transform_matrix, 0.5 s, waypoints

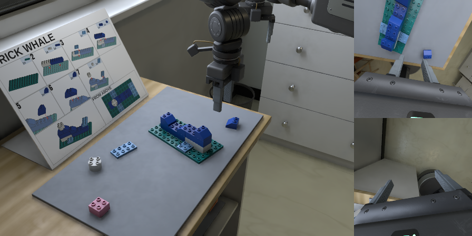R 619 -204 125, 0 0 -100, -59 -81 0, 110. L 370 137 117, 0 0 -100, 37 -93 0, 46. Base. Camera -246 713 637, 68 -47 -56, -57 -82 0
right matrix: 0.810 -0.586 -0.003 0.619 -0.586 -0.810 0.001 -0.204 -0.003 0.001 -1.000 0.125; gripper: 0.110
left matrix: 0.929 0.369 -0.002 0.370 0.369 -0.929 0.002 0.137 -0.001 -0.002 -1.000 0.117; gripper: 0.046
base: 0.000 0.000 0.000

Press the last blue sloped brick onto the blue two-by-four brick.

right matrix: 0.810 -0.586 -0.005 0.619 -0.586 -0.810 -0.001 -0.204 -0.004 0.004 -1.000 0.126
left matrix: 0.815 0.579 0.000 0.386 0.579 -0.815 0.000 0.078 0.000 0.000 -1.000 0.061
